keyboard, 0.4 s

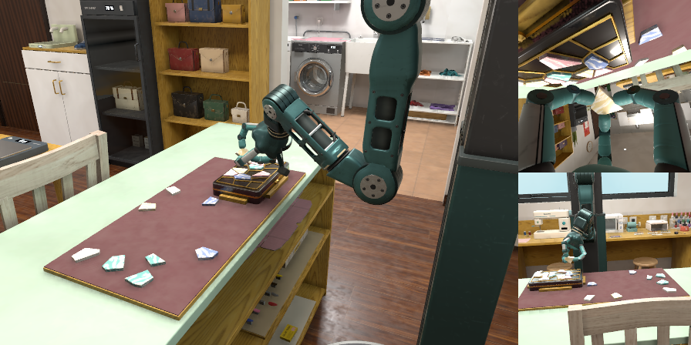R -43 385 1006, -63 59 50, -77 -56 -31, 31, tips 0 -25 136, 20 11 136, -21 12 136. Base. Camera 506, 0 40 92, 100 0 0

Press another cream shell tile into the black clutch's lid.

> d35 f1 w27 i7 q25 l34 x15
